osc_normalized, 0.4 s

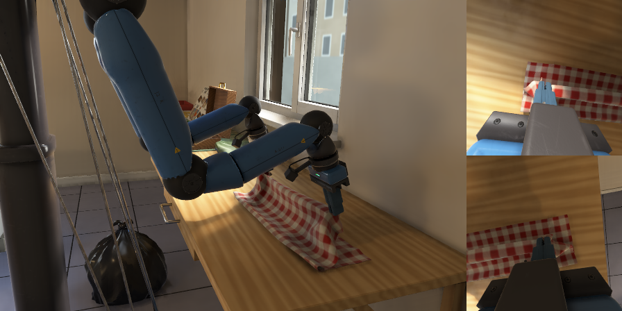R 586 -210 913, 34 -1 -94, -1 -100 0, 3. L 584 180 911, 33 -1 -94, -1 -100 0, 2. Base. Camera 42 -926 1264, 34 91 -25, 94 -34 2

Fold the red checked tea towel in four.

[-0.198, 0.003, 0.164, -0.005, -0.126, 0.001, 0.88, -0.199, 0.003, 0.167, 0.006, -0.131, 0.001, 1.00, 0.000, 0.000, 0.000]
